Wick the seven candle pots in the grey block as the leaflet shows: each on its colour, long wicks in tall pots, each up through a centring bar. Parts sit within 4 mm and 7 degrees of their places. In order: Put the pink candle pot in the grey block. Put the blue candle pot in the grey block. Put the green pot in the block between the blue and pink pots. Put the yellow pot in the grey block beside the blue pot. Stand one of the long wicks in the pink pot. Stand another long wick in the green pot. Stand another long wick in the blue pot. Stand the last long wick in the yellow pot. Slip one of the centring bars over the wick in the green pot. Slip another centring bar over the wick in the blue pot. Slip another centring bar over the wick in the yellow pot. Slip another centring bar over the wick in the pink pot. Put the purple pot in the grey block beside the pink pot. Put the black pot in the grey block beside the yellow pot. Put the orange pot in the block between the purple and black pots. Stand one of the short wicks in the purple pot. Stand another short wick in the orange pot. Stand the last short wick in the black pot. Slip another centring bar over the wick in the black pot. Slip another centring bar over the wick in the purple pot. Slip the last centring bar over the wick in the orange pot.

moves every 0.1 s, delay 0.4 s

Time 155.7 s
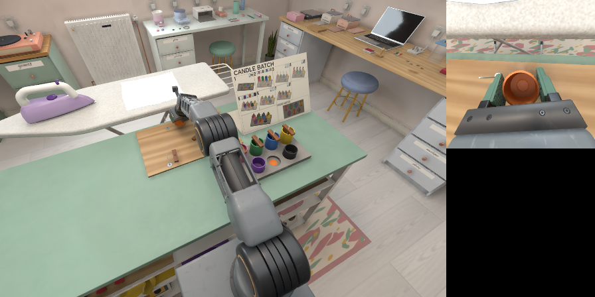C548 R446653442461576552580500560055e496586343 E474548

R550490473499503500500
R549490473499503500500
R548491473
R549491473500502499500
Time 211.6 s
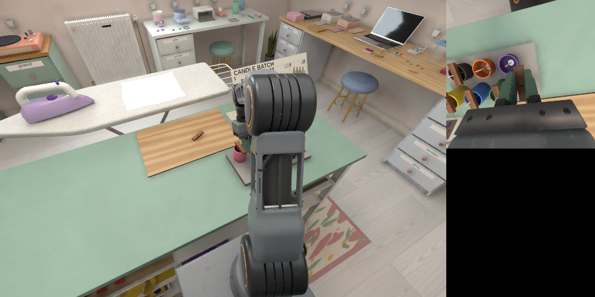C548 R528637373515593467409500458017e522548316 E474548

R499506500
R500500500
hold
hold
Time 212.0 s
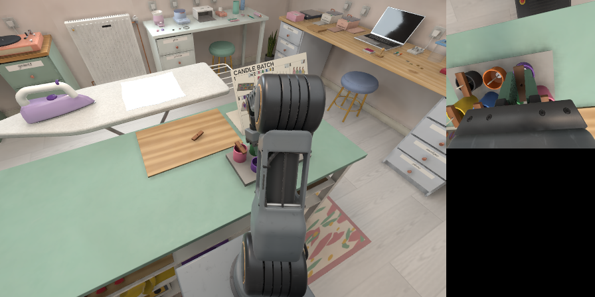C548 R535645371517593466410500457017e525550319 E474548

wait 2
R500503500
R500507500
R500508499
R500508499
R500510500
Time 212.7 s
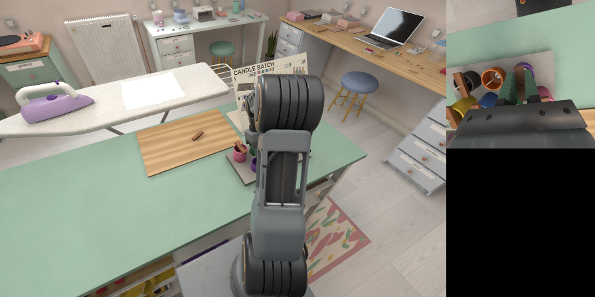C548 R535645371517593467410501457017e525550319 E474548

R500513500
R500514500
R500512500
R500509500
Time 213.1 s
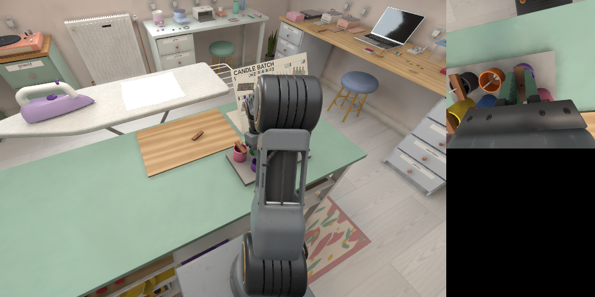C548 R535648371517593467410501457017e525551321 E474548

R500507500
hold
hold
R500501500500500500510
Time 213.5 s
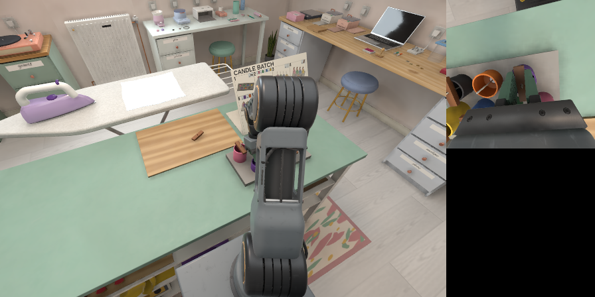C548 R535654371517593467410501457017e525553324 E474548

R500501500500500500509
hold
hold
hold
hold
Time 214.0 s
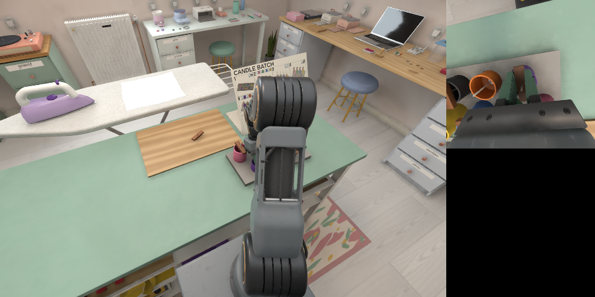C548 R535655371517593467410501457017e525554324 E474548

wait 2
R500488500
R499476502500499500505
R492467508499492500500
R483466515499483500500
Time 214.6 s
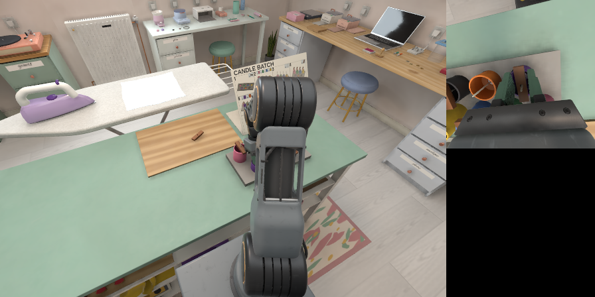C548 R535655371517593467410501457026e525554324 E474548

R472480522499474499500
R466496527498468499500
R462506531498464499500
R462507532499464499500
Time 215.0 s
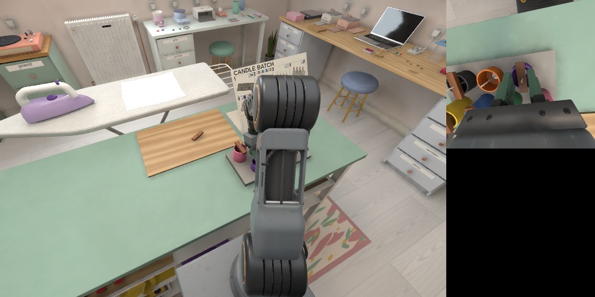C548 R533645373519593467414500449026e522550320 E474548

R462507532500464499500
R462508533500464498500
R461508533500464498500
R460508532500464499500
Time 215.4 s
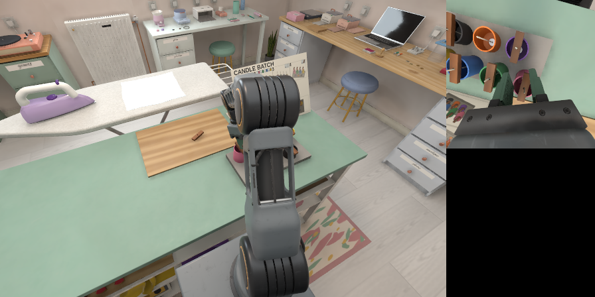C548 R518642385534592478447500415031e513555325 E474548

R460508532500464499500
R461508533501464499500
R460508533501464499500
R459508533501464499500
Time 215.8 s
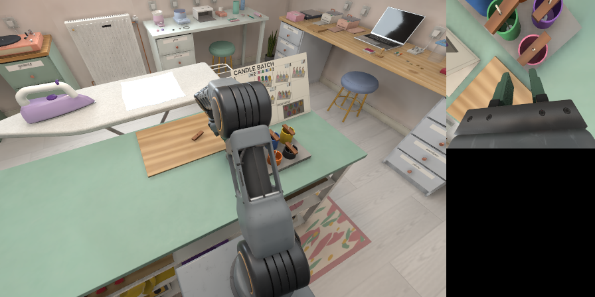C548 R502645399543590499498500400031e504562330 E474548

R459510532502464499500
R462513530502467499500
R473518521501477500500
R486521511501488500500
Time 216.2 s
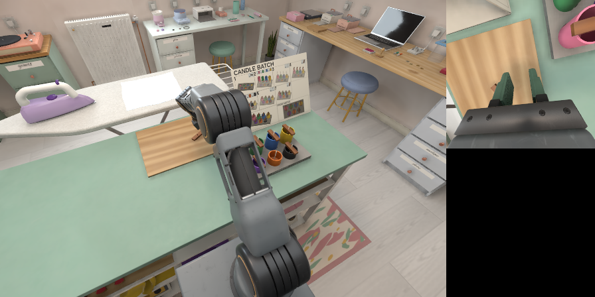C548 R485648413540589521548499413031e496569333 E474548

R496514504501495501500
R499505501
hold
hold
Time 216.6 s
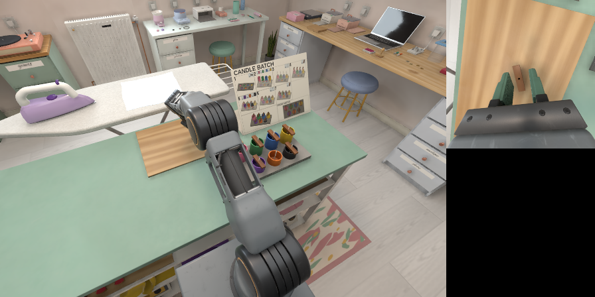C548 R471655424529588537580499439031e492577336 E474548

hold
R500509500
R500518500
R500522500
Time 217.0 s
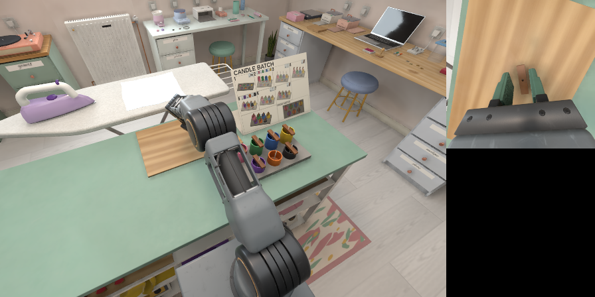C548 R471657424528588538580500441031e492578337 E474548

R500518500
R500510500
R500504500
hold
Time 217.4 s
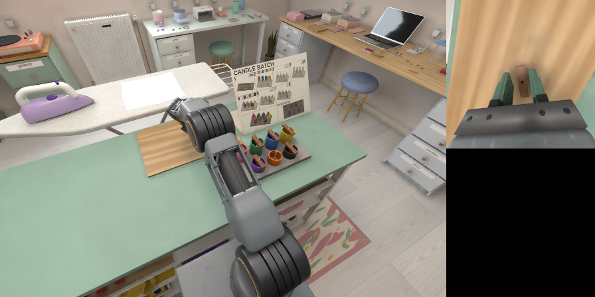C548 R471663424528588538580500441031e491581338 E474548

R500500500500500500477
hold
hold
hold
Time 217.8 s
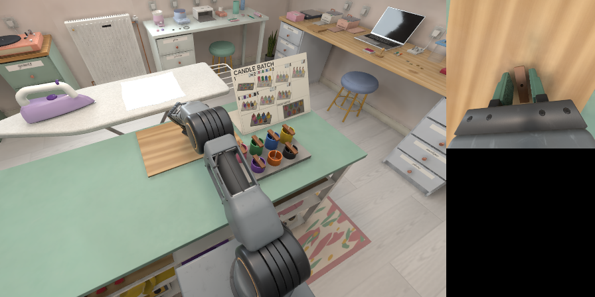C548 R470666424528588538580500440031e491582339 E474548

hold
hold
hold
hold
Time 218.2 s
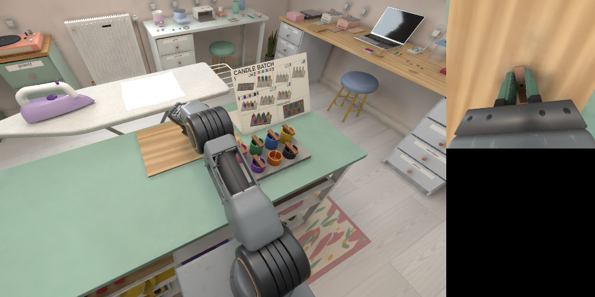C548 R470666424528588538580500440018e491582339 E474548

R500488500
R503476498500502500500
R515467492500510500500
R528467487500518499500
R539474481500526499500
R546482477499531500500
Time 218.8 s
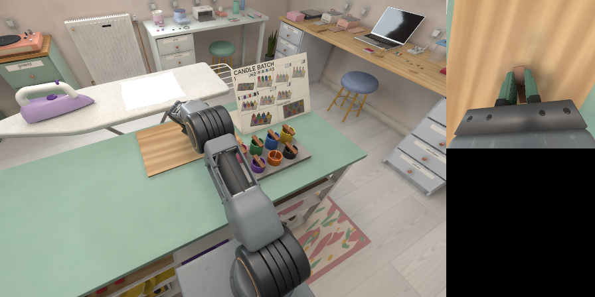C548 R472659423529588537579501438017e491579338 E474548

R548487476499533500500
R549487475500534499500
R549488474500534499500
R548487474499534500500
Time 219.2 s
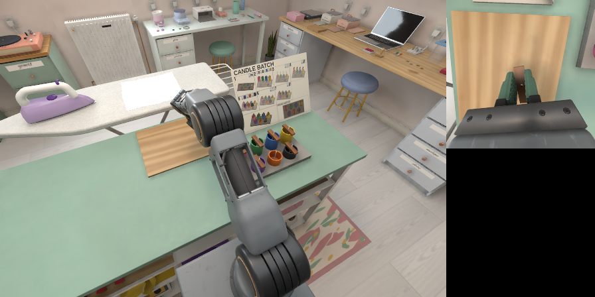C548 R486649416539588526554501416017e497569334 E474548

R548487475499534500500
R547488475500534499500
R547488474500534499500
R546488474499534500500
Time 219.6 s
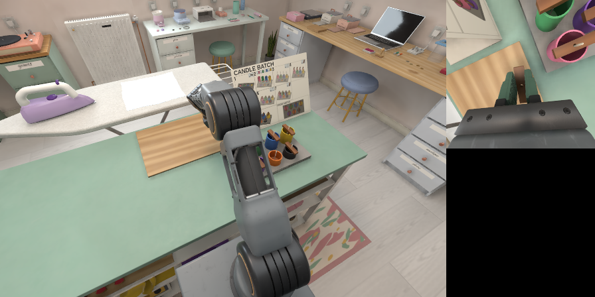C548 R506644405546589504508501400017e506563331 E474548

R546487475499534500500
R546487475500534499500
R546489475500534499500
R544493476499532500500
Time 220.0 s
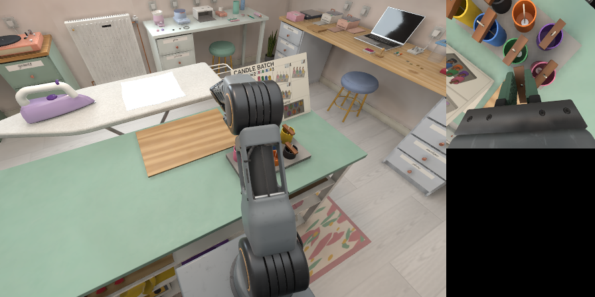C548 R526639395543589482460500409017e516558329 E474548

R537506480499528500500
R529520484500522500500
R517526491500513500500
R506524496
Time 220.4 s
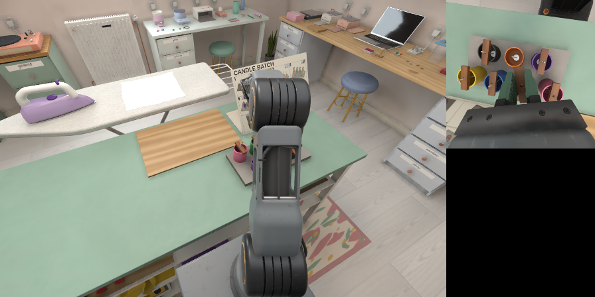C548 R545634384529588463421500439017e526555326 E474548

R500514500
R499505500
hold
R500499500
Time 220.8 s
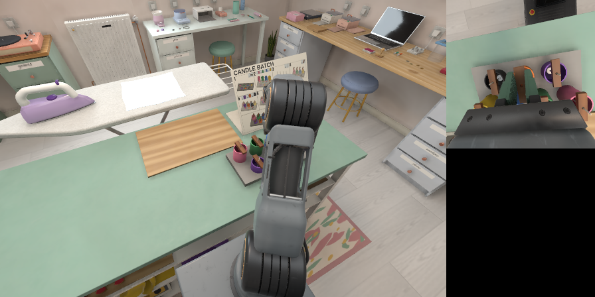C548 R553644379520588457410500457017e532558328 E474548

hold
R501500500
hold
hold
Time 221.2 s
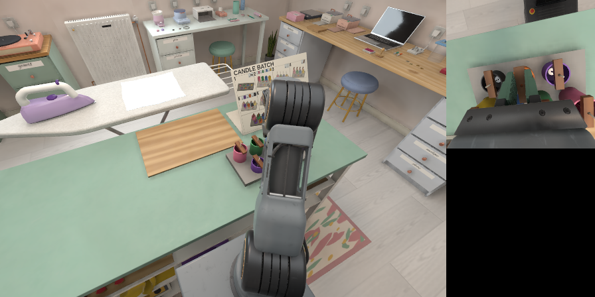C548 R553645379520588458410500457017e532558329 E474548

hold
R500502499
R500505498
R500506499
R500507500
R500511500
R500514500
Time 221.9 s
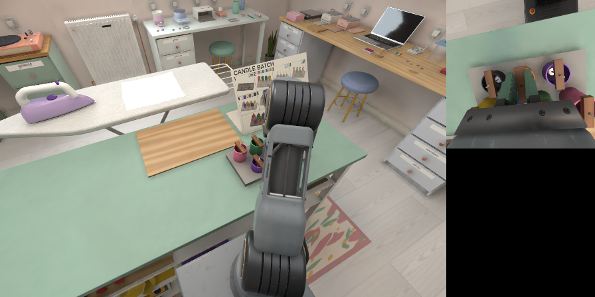C548 R554646379520588458410500457017e532559329 E474548

R500514500
R500512500
R500509499
R500507499
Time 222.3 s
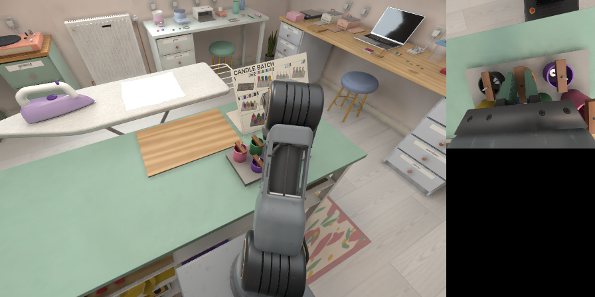C548 R554650379520588458410500457017e532560331 E474548

hold
R500502500
hold
hold
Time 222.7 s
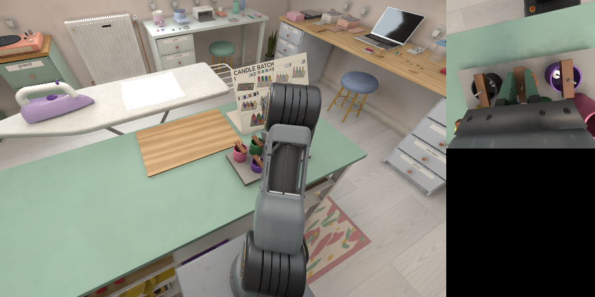C548 R554654379520588458410500457017e533562332 E474548

R500501500500500499510
R500501500500500499509
hold
hold
hold
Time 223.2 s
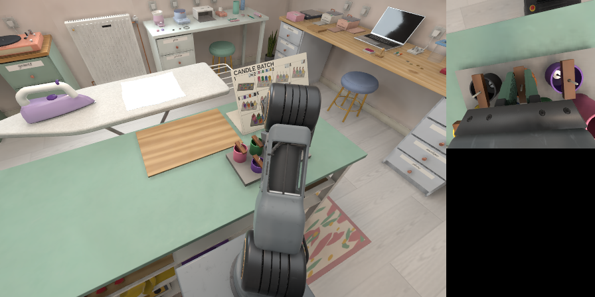C548 R554655379520589458410500457017e533562332 E474548

hold
hold
hold
R500488500
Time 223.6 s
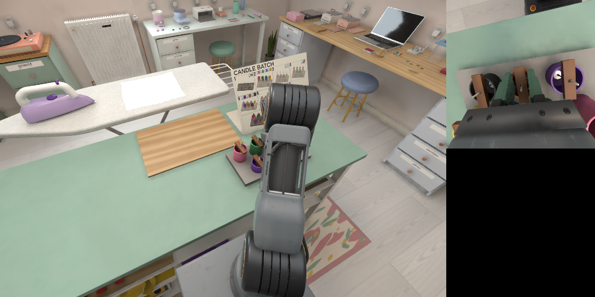C548 R554655379521588458410501457026e532562332 E474548

R502476499500500500534
R510465496
R520460492
R533465486
R543475481
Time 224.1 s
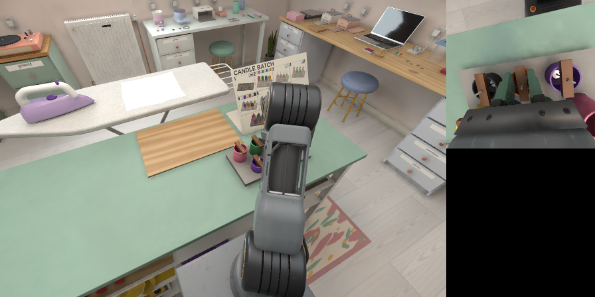C548 R554648379521588458410501457026e532560330 E474548

R548480479
R548480479
R547480479
R548481479499500500500
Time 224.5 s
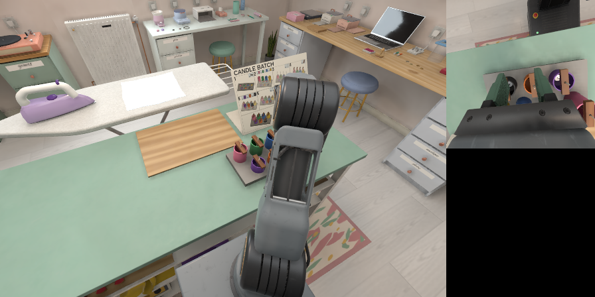C548 R567636373521589458410501457057e536553322 E474548

R547481479
R548480479
R548482479
R545486481
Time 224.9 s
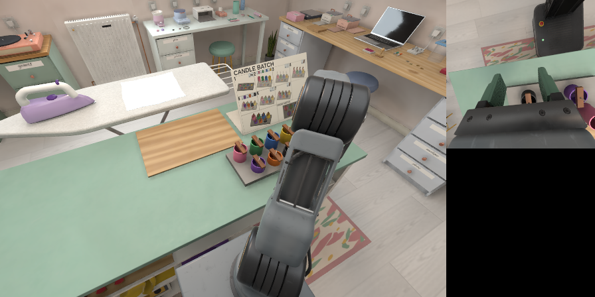C548 R590626363520588458410500457060e543551315 E474548

R533500486500500500500
R517512493
R506512498
hold
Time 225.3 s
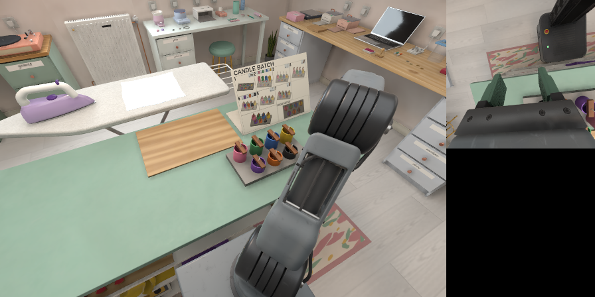C548 R608620355520588458410500457060e550551311 E474548

hold
R500500500
hold
hold
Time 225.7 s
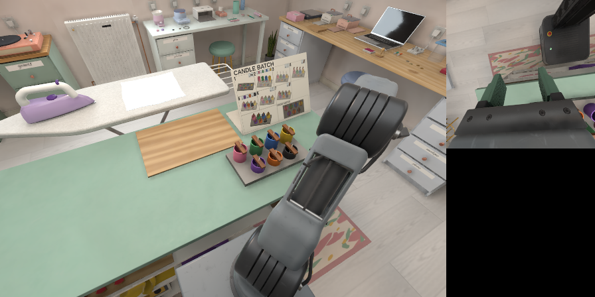C548 R612623353520588458410500457060e553552312 E474548

hold
hold
hold
hold
